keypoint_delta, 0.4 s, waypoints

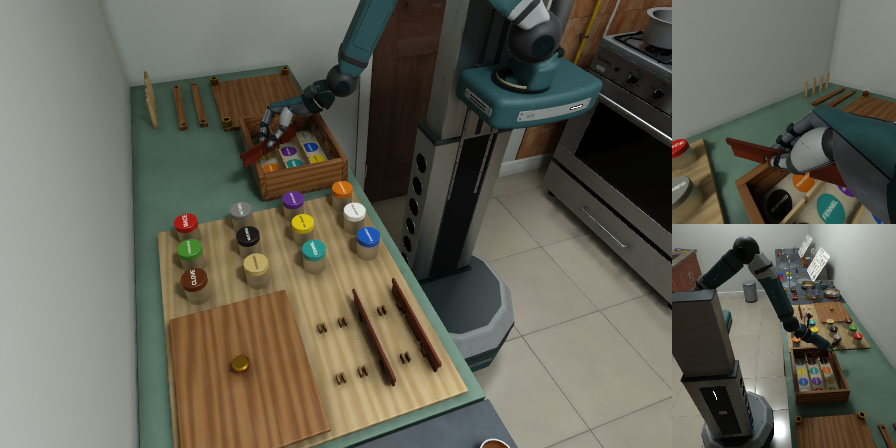R -166 631 950, -43 73 -53, -78 0 63, 1, tips 15 39 125, 24 55 126, 7 55 126. Base. Camera 767, 0 70 72, 100 -1 0

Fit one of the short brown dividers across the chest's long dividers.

R499501502497499501504499496t501507498i500498500m500498499 B519500475
